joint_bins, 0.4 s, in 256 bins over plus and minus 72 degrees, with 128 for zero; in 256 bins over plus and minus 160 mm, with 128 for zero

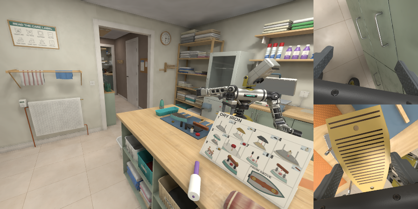R joints 92 64 -73 115 99 -107 120, 381 -277 1069, -1 0 -100, -93 -37 1, 85. L joints 8 22 -13 100 -145 80 -150, 445 194 762, 29 -30 -91, 19 -91 36, 110. Torso joints 430. Base. Camera 1513 -686 1440, -94 -16 -29, -18 98 4

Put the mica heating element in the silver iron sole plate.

128 106 122 112 122 133 125 160 128 128 128 127 128 127 128 255 130 128 128 128
